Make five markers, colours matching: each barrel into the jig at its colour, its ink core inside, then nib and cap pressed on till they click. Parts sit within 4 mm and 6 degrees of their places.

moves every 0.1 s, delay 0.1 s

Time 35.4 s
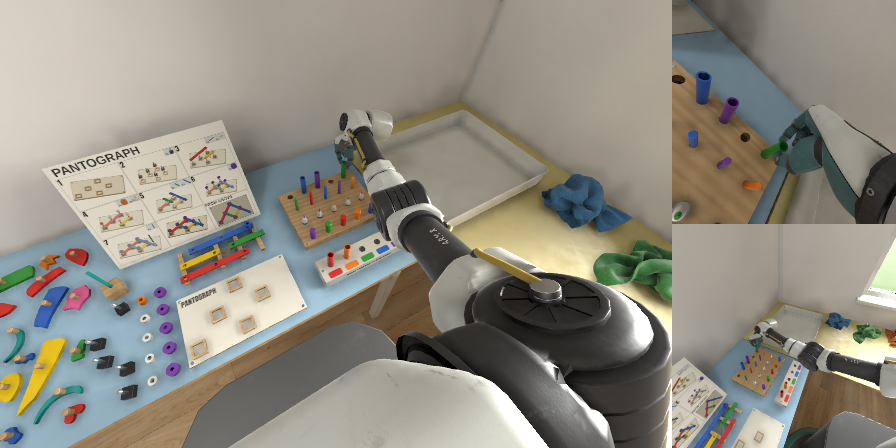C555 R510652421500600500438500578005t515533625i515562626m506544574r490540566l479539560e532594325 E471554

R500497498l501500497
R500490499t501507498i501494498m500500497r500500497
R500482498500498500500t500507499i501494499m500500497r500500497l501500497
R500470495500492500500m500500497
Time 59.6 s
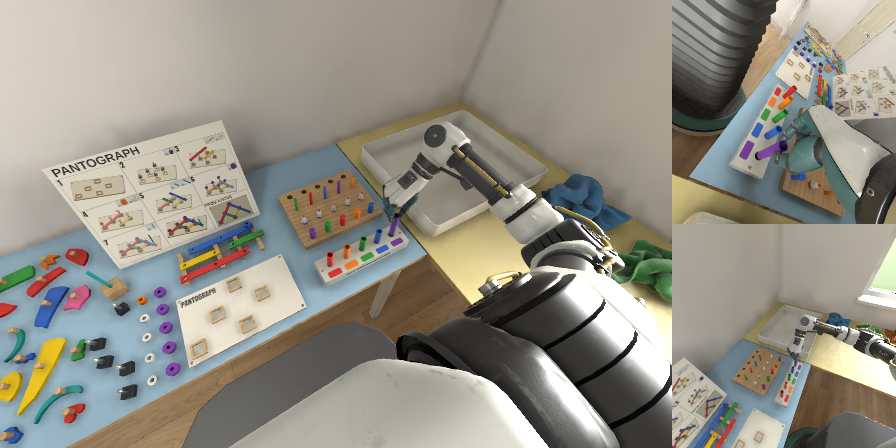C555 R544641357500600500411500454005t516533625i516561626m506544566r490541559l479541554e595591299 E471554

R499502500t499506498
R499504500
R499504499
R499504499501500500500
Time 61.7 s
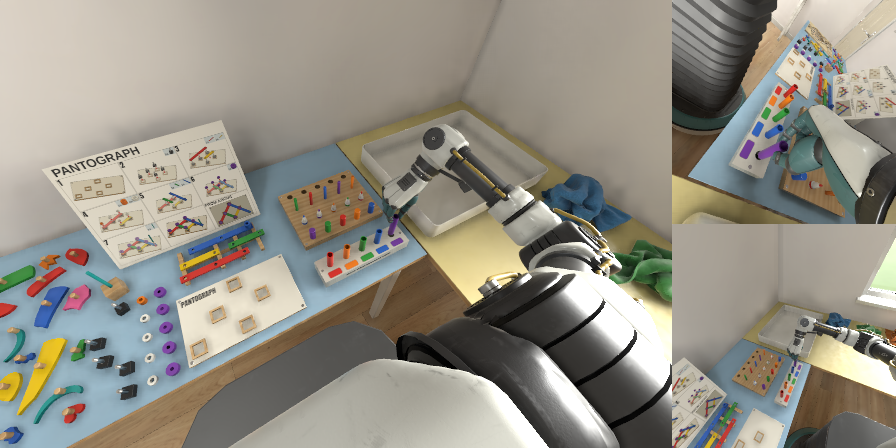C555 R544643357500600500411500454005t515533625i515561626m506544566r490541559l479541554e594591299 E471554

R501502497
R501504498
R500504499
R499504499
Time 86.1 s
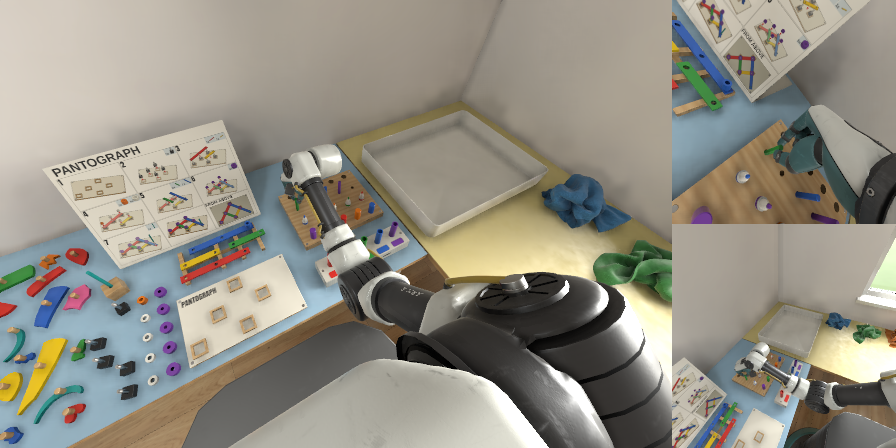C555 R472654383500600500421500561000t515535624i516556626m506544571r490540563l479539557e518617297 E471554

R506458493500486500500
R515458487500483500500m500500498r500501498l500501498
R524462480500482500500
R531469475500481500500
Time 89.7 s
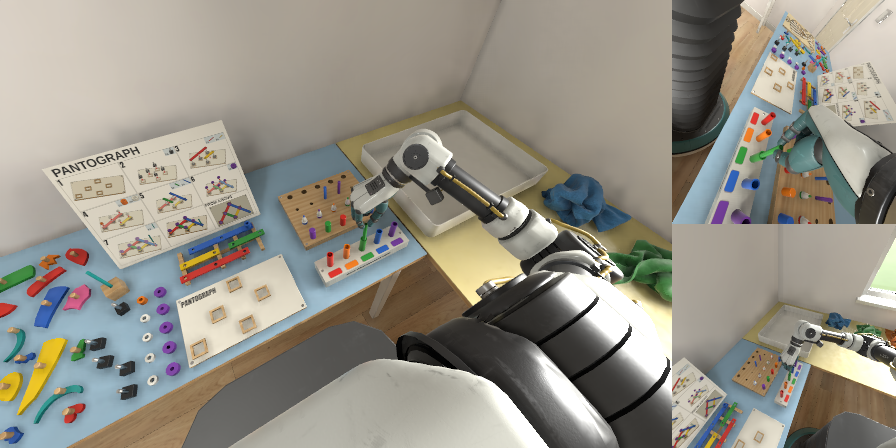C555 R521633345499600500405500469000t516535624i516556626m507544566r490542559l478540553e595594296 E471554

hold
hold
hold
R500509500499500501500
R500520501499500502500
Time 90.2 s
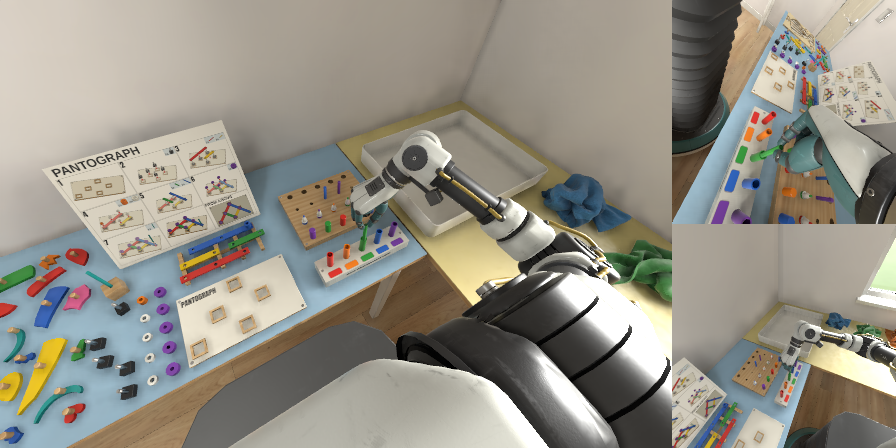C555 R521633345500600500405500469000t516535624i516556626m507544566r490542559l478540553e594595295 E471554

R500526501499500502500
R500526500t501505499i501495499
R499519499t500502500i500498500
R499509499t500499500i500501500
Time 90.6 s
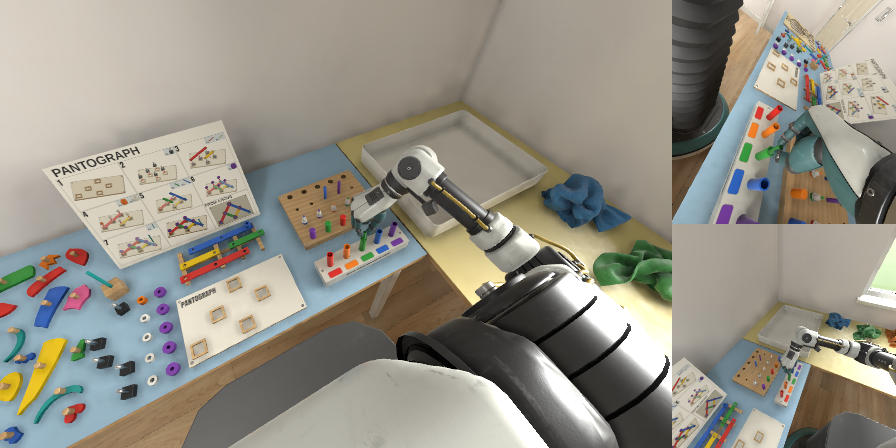C555 R522644345497600498405496469000t516535624i516556626m507544566r490542559l478540553e590602292 E471554

R499502499t500497500i499503500
R499499500t500501499i500499499
R499494501500502500500t500499500i500501500
R497489504500504500500t500495500i499507500m500500502r500500502l500500502
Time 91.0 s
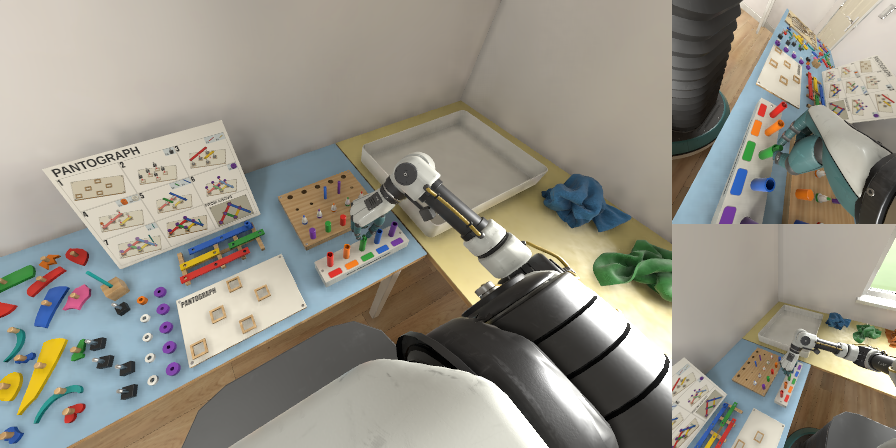C555 R522647345497600499405497469003t516533624i516558626m507544566r490542559l478540553e589604291 E471554

R492488513500509499500t500493500i499508499m500498504r500498503l500499504
R486489523500514499500t499497500i499505499m500498504r501498504
R482492529500516499500m500499504r500498503l501499503
R481495532501517499500r500500502l501499502
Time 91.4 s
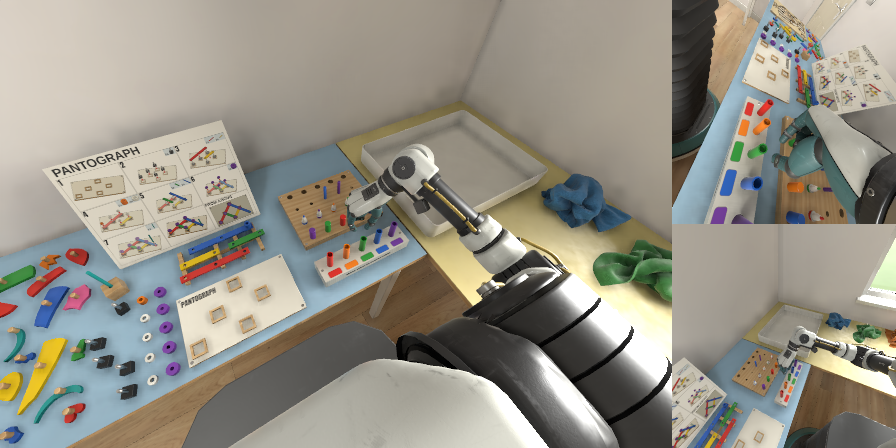C555 R519643351498600499402497482010t515528624i515564625m507542570r490540562l478540557e585605293 E471554

R481498532501518499500t500501500m500500502r500500502l501500502
R481498533500518500500m500501502
R481499532500518500500r500500502l500500501
R482500532501517499500r500501501
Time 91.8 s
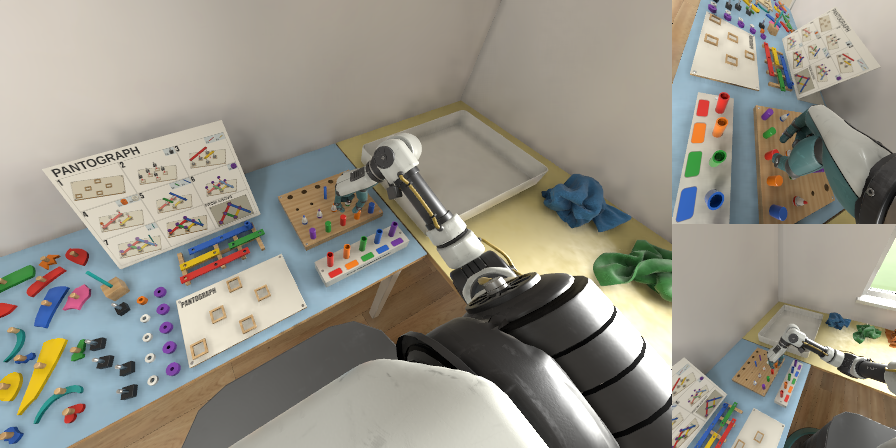C555 R511642365498600499400498508009t515530624i515564625m507542573r490539565l479539559e569613298 E471554

R482501532501517499500m499501501r500501501
R481502532501518499500
R482503531501518499500
R482504531501517499500
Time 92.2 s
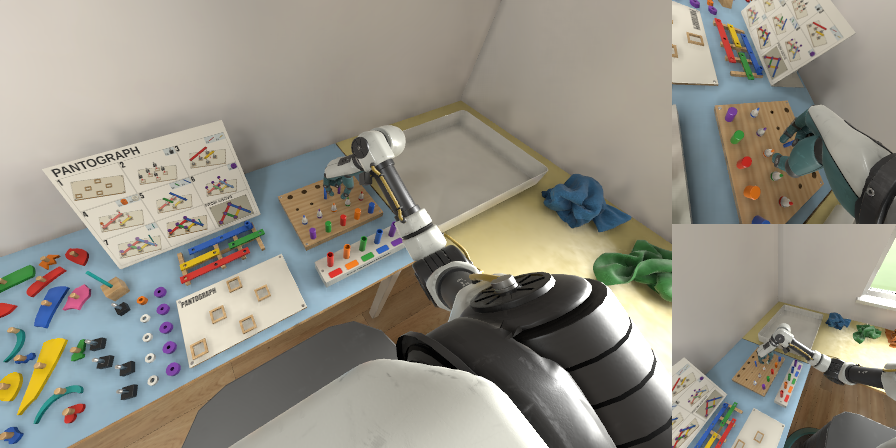C555 R503643380498600499406499534009t515530624i515564625m506543574r490540566l479539560e552615302 E471554

R483505529501516499500
R485507527501516499500
R490508518501512499500
R495507509502506499500
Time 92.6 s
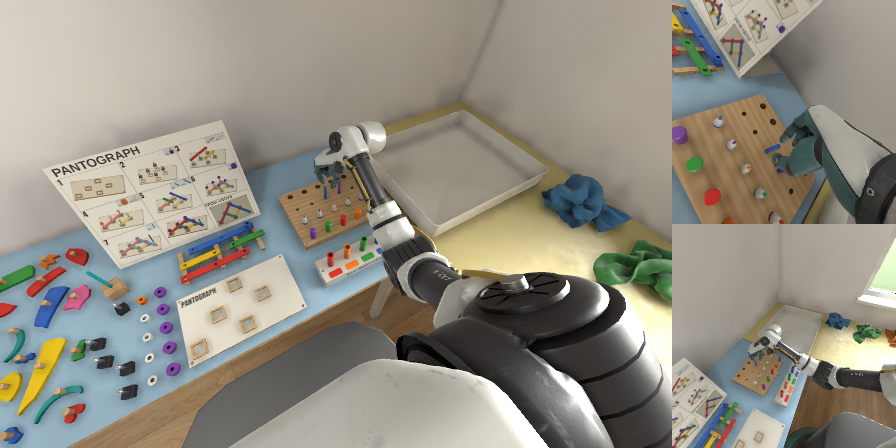C555 R496646393499600499417500556009t515530624i515564625m506543574r490540566l479539560e538613307 E471554

R498505503
R500502501501501500500
hold
hold
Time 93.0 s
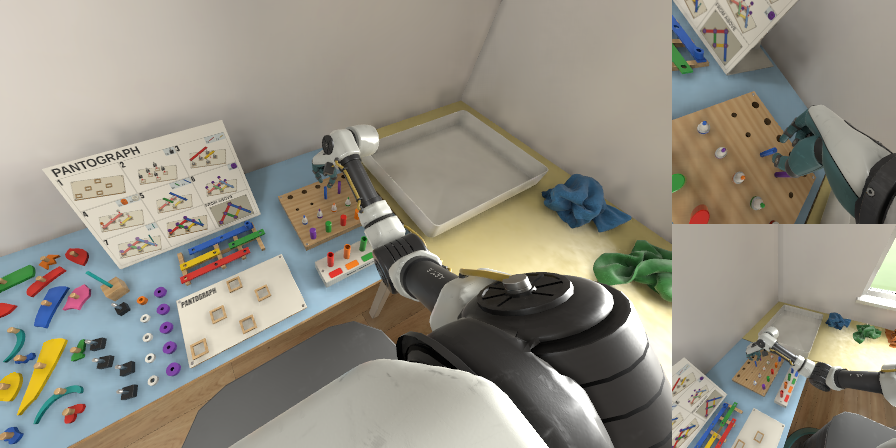C555 R495649396500600500421500561009t515530624i515564625m506543574r490540566l479539560e535613307 E471554

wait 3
R500498498
hold
R500498498
hold
hold
R500501499
R499505498
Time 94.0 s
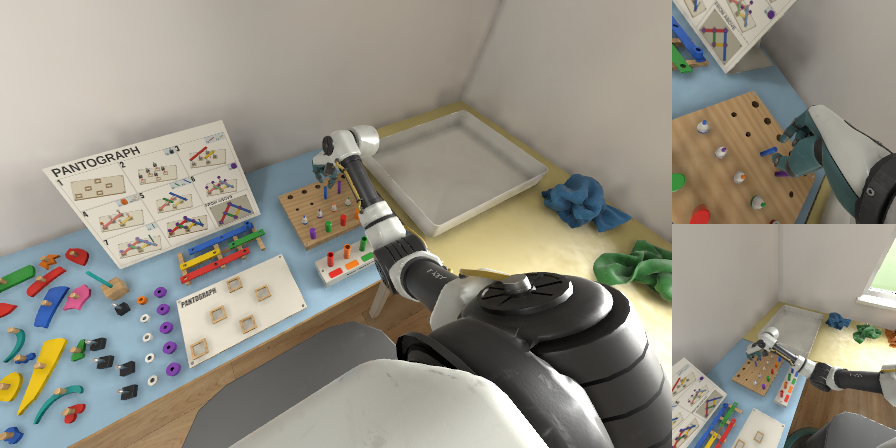C555 R495649396500600500421500561009t515530624i515564625m506543574r490540566l479539560e535613307 E471554

R499508498
R499509499t500505500i500496500
R499507499
R499504498t500505500i500496500
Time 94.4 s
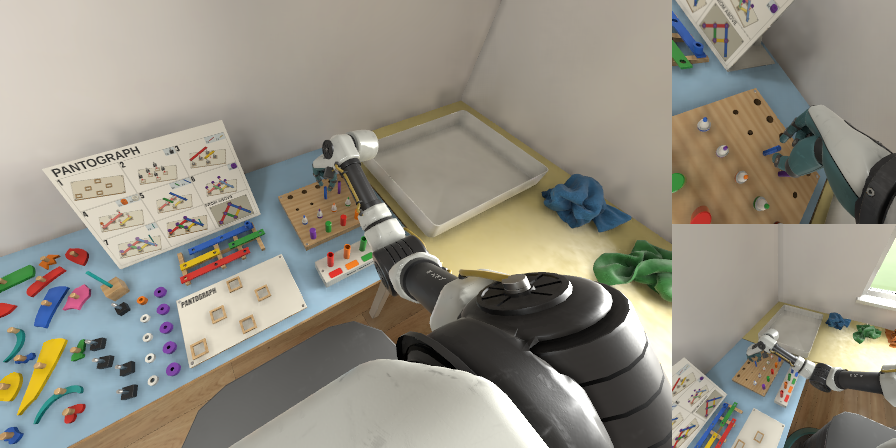C555 R495653396500600500421500561008t515531624i515564625m506543574r490540566l479539560e535614306 E471554

R500501498t500505500i501495500
R500499499t500504500
Rt500505500i501495500
Rt500503499i500497499
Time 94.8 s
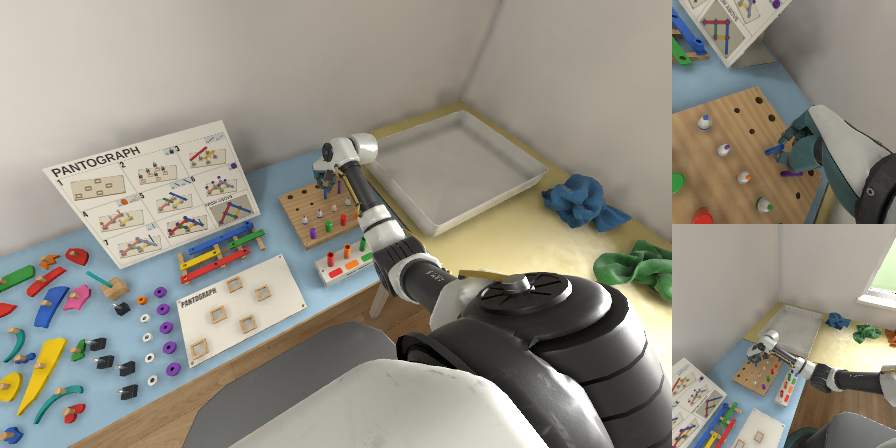C555 R495654396500600500421500561000t515536625i516559626m506544574r490540566l479539560e535614306 E471554

Rt501505498i501495498m500500497r500500497l501500498
R500497499l501500497
R500490499500499500500t501508498i501493498m501500497r500500497
R500481498500497500500m501500497r500500497l500500497
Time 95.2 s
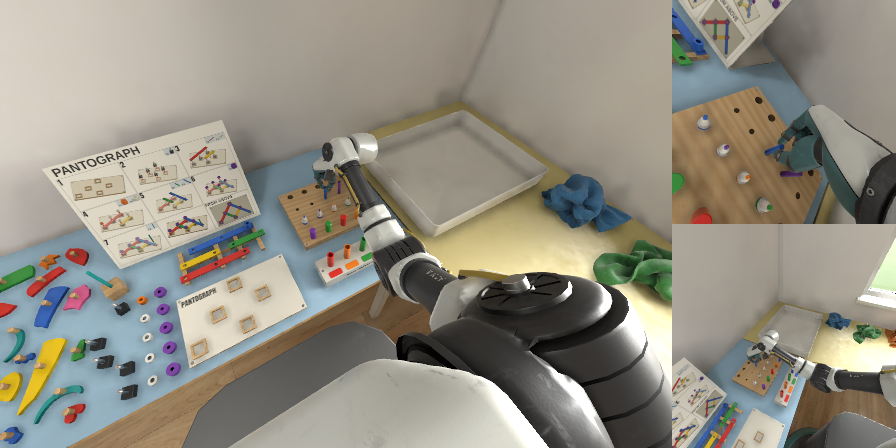C555 R495654396500600500421500561000t515537624i516558625m506544573r490540564l479539559e535614306 E471554

R502471494500491500500
R507464490500485500500m500500497r500501498l500501498
R514465483500482500500
R520471475500481500500
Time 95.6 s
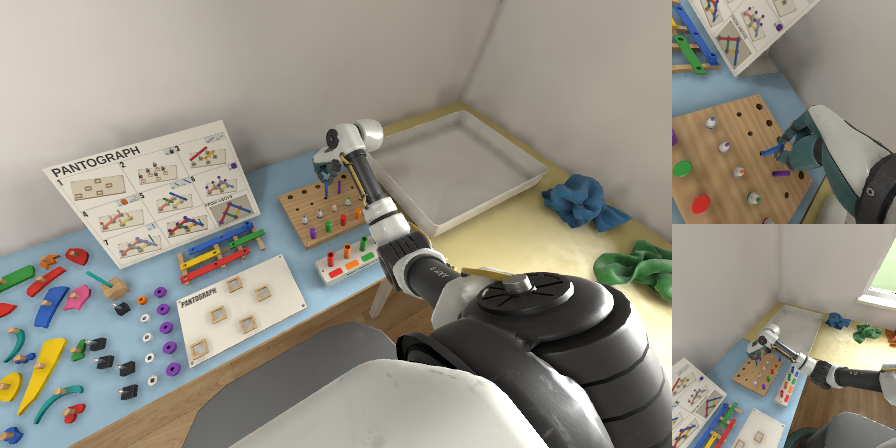C555 R496643394500600500414500551000t515537625i516558626m507544569r490540561l479539555e538612309 E471554

R524477470499481500500m500500498r499501498l500501499
R527481468499480500500
R527485467499480500500
R527487467499480500500
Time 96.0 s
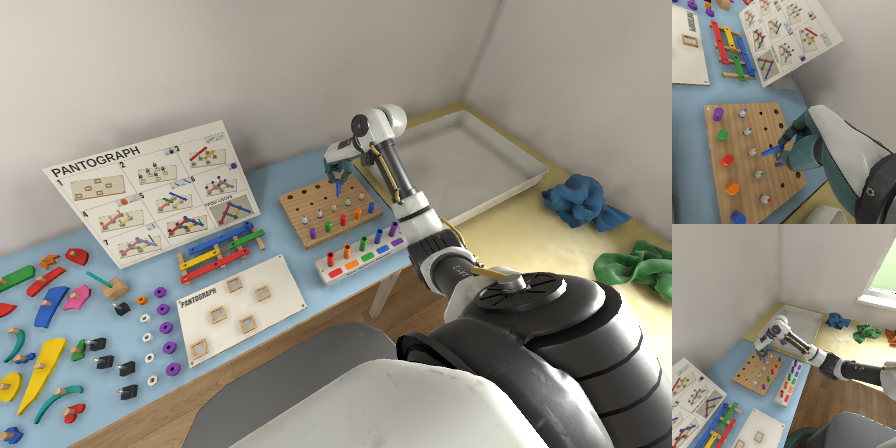C555 R504634384500600501404500528000t515537625i516558626m507544567r490541559l479540554e554611308 E471554

R527489466499480500500
R527491466499481500500
R528492465499481500500
R529493465499481501500
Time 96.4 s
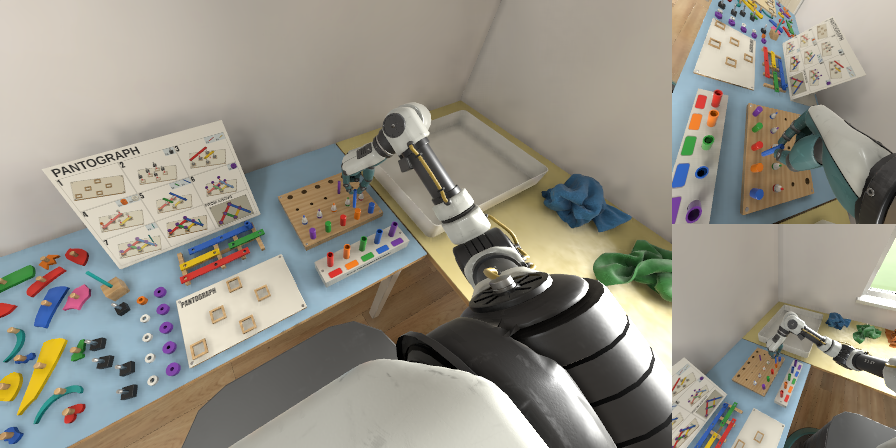C555 R518629369501600501400501495000t515538625i516558626m507544566r490542559l478541554e575604305 E471554

R528495467499481501500
R525497470500483500500
R518500476500487500500
R510502485499492500500
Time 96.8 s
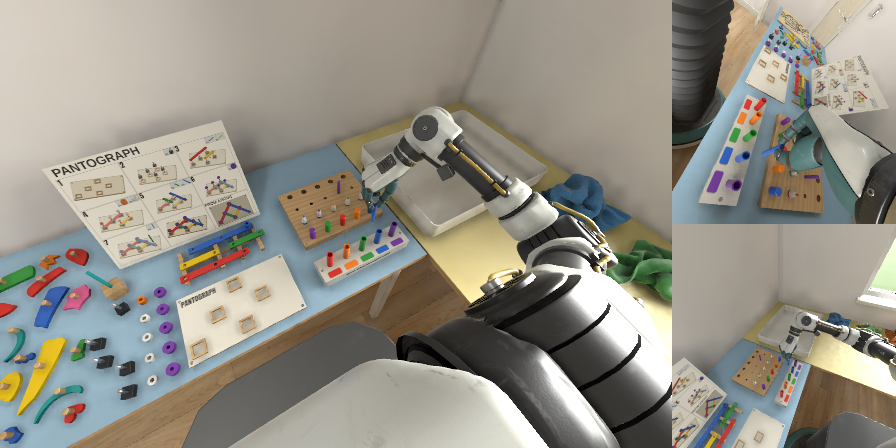C555 R529627355500600501405501468000t515538625i516558626m507544566r490542559l478541554e596588301 E471554

R504503493
R501502498
hold
hold
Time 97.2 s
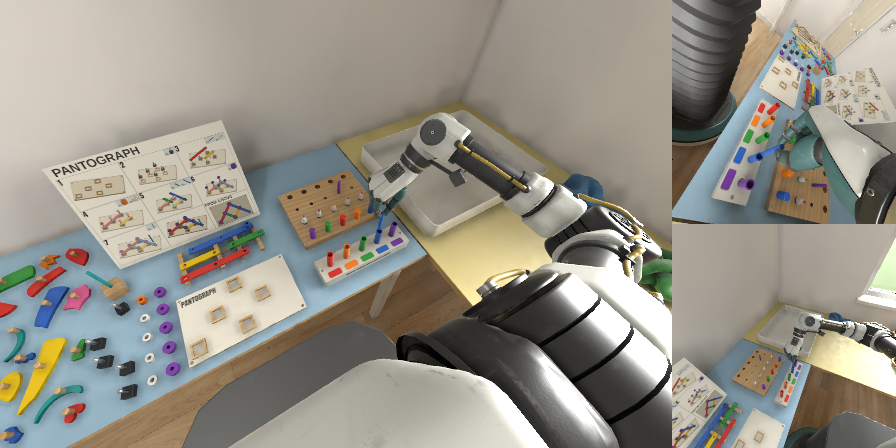C555 R532629351500600500408500461000t515538625i516558626m507544566r490542559l478541554e600582299 E471554

hold
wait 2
R498499500
hold
hold
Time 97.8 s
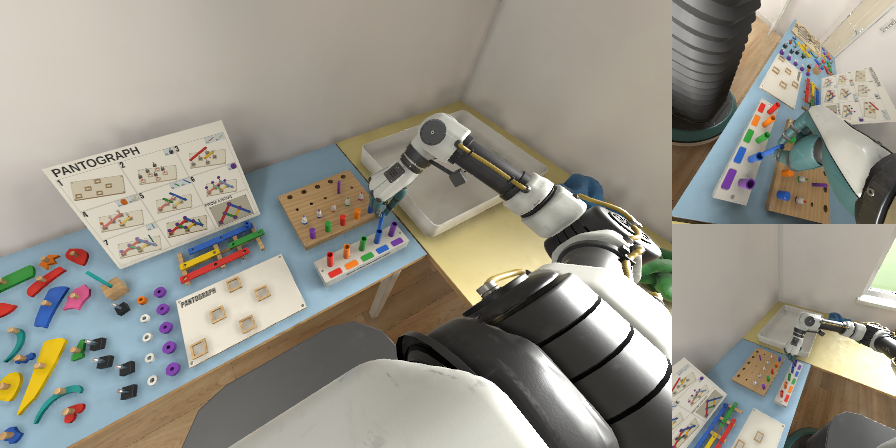C555 R532629351500600500408500462000t515538625i516558626m507544566r490542559l478541554e600583299 E471554

hold
R500500499
R501502499
R502503499
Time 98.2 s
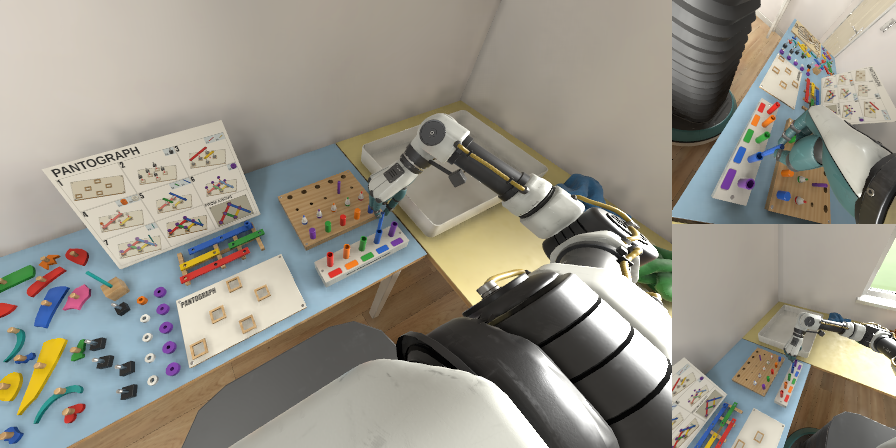C555 R532630351500600500408500462000t515538625i516558626m507544566r490542559l478541554e599583299 E471554

R501504499
R500504499
R499505499t503507498
R499505499
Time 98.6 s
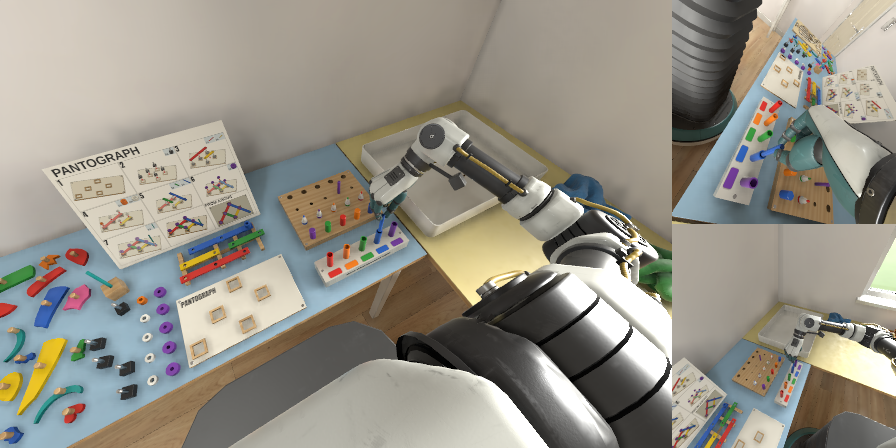C555 R533632351500600500408500462000t515538625i516558626m507544566r490542559l478541554e600584299 E471554

R499503499
hold
hold
R500509500500500501500
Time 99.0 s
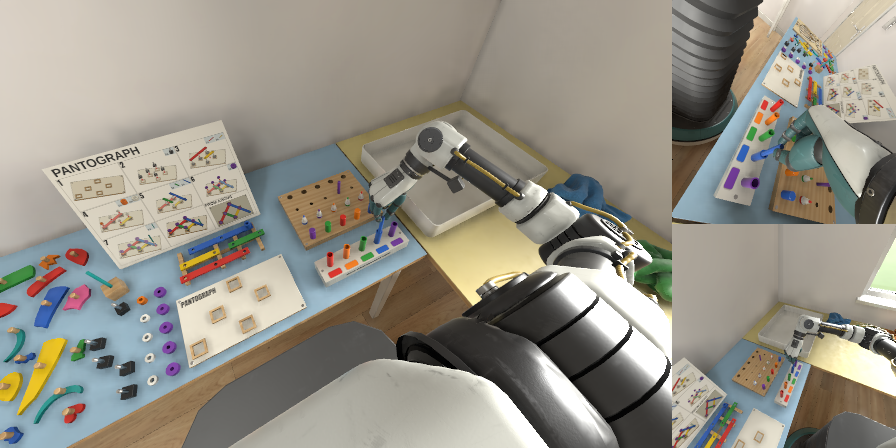C555 R533633351500600500408500462000t516537625i516558626m507544566r490542559l478541554e599586298 E471554

R500520501500500502500t500507498
R500526501
R499526500t500505499i500495499
R499518499t501502500i500498500
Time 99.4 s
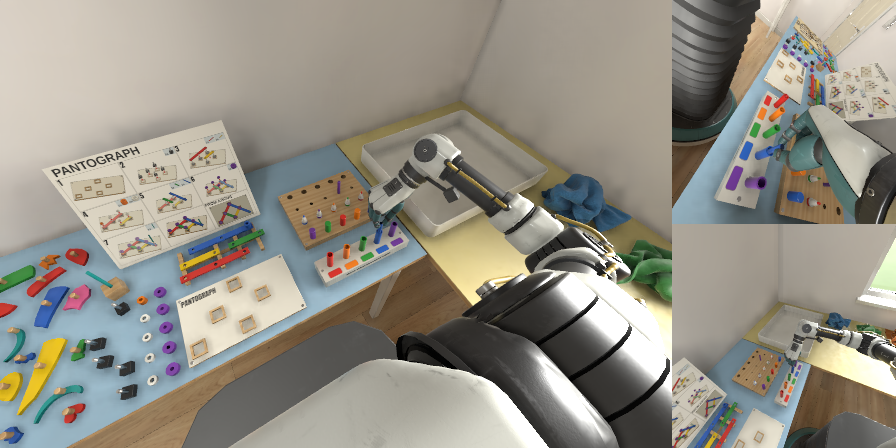C555 R533643351498600500408498462000t516537625i516558626m507544566r490542559l478541554e596592296 E471554

R499508500t501499500i500501500
R500502500t501497500i500503500
R499498499500500500500t500501499i500499499
R499492500500502500500t500499500i500501500
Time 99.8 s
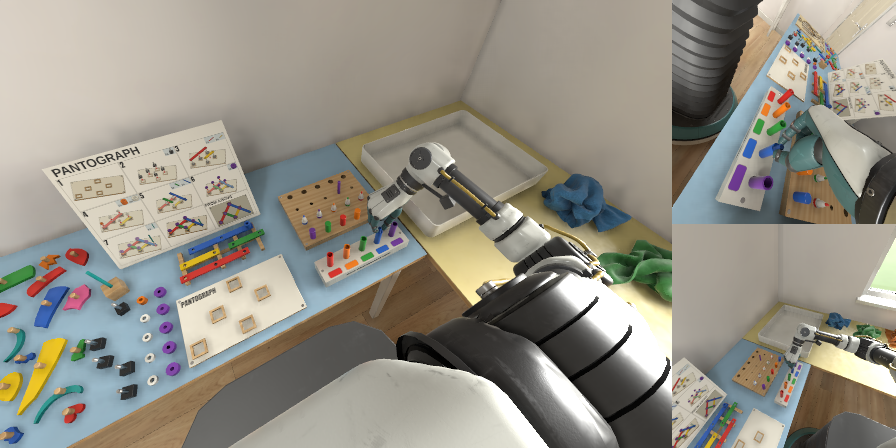C555 R533647351498600500408498462002t516535625i516560626m507544566r490542559l478541554e593597295 E471554

R497486504500506500500t500494500i500505500m500500502r500500502l500500501
R492484513500511500500t499493500i499507500m500501503r500500503l501498503
R486484522500515500500i499504500m500501504r500500504
R482489529500518500500t499499500i499501500m499501503l501499504
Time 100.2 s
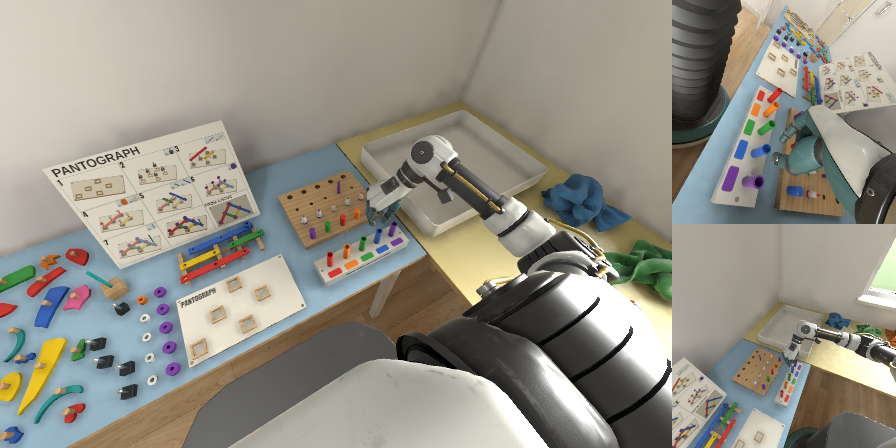C555 R531642356498600500404498473010t516530625i515564626m507545568r490541561l479540556e594594296 E471554

R481494532500519499500i500499500r500500502l500500503
R481497532500518499500m500500502r500500502l500500502
R481498532500518499500m500500502l500500501
R481500532501518500500r500500501
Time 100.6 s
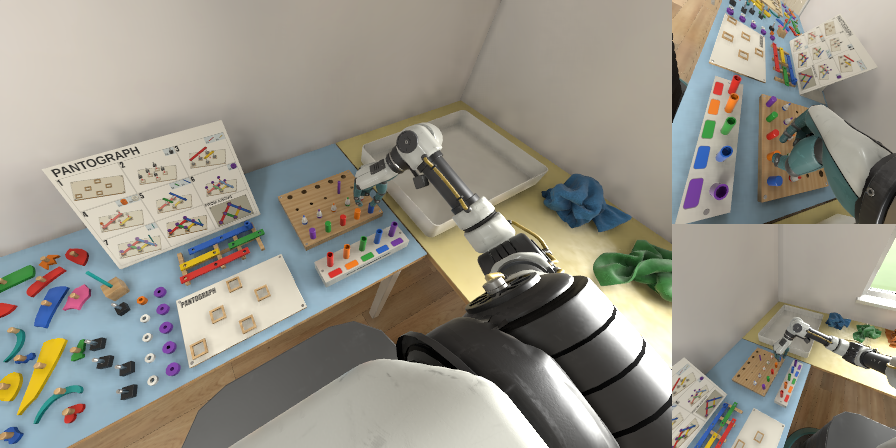C555 R523639369499600499400499500010t515530625i515564626m506545571r490541564l479539559e582603300 E471554

R482502532501518500500m500500501r500499501
R482503532500519499500m500499501
R482504531500519499500r500499501
R481505531501518499500m500499501
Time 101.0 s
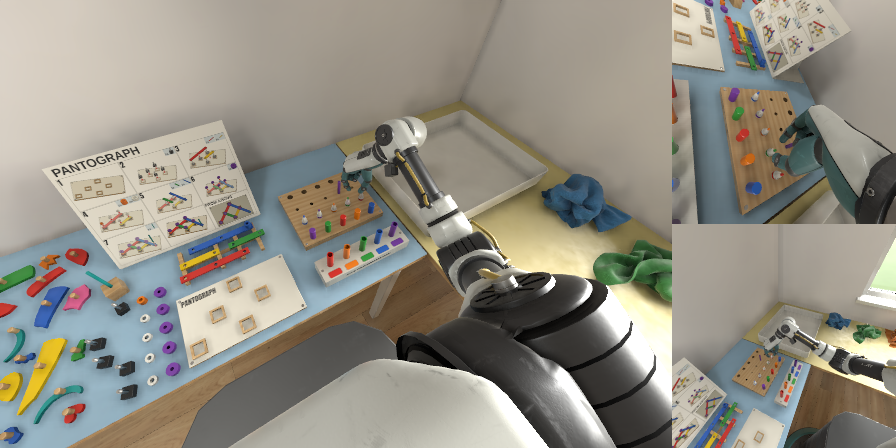C555 R516641384499600499404499528009t515530625i515564626m506544573r490540565l478539559e565609305 E471554

R482506530501518499500m500499501
R483508529501518499500
R485510527501517499500
R489510520501513499500
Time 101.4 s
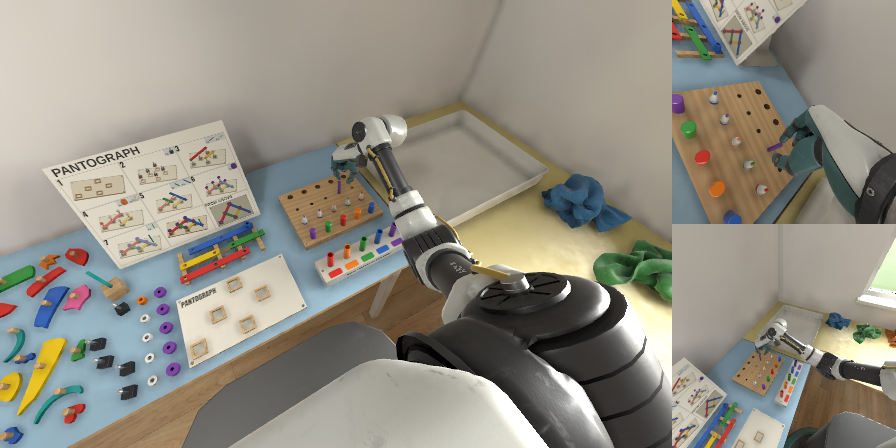C555 R508645397499600499415500552009t515530625i515564626m506543574r490540566l478539559e549610310 E471554

R493509511502508499500
R498506504
R500503500501501500500
hold
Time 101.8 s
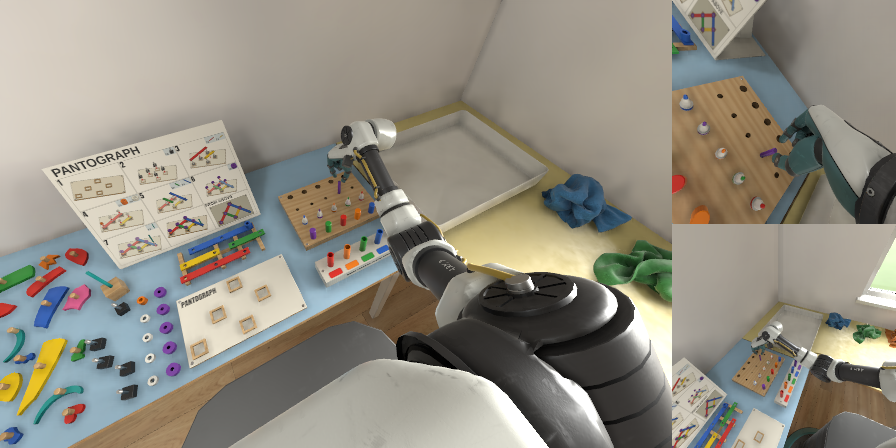C555 R506649402500600500421500561009t515530625i515564626m506543574r490540566l478539559e542609312 E471554

R500499499
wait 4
R500498498
hold
R500497498
hold
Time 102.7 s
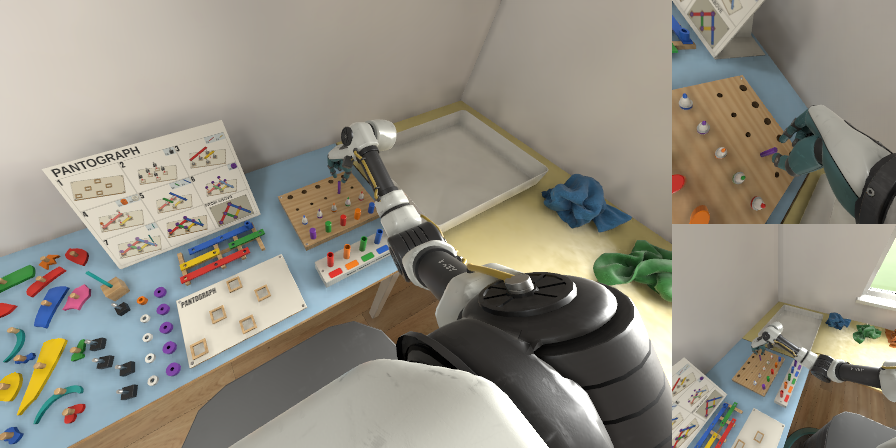C555 R506649402500600500421500561009t515530625i515564626m506543574r490540566l478539559e542609312 E471554

hold
hold
R500502498
R500505498
R499508498
